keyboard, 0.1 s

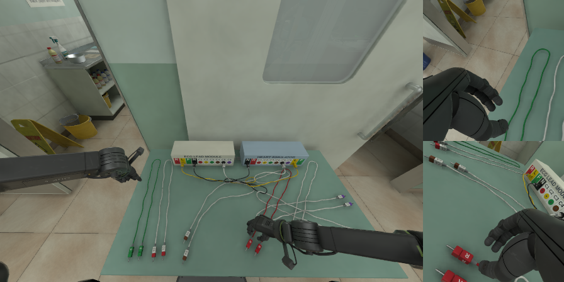R 168 640 125, -10 99 -12, -76 0 66, 19, tips 12 23 104, 20 55 105, 5 55 105, -8 34 55, -18 32 50. L -307 522 301, 30 95 1, 84 -26 -49, 19, tips 12 -23 104, 20 -55 105, 5 -55 106, -8 -34 55, -18 -33 50. Base. Camera 694, 0 71 70, 100 0 0

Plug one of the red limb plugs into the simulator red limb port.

R> a2 f3 s2 q1
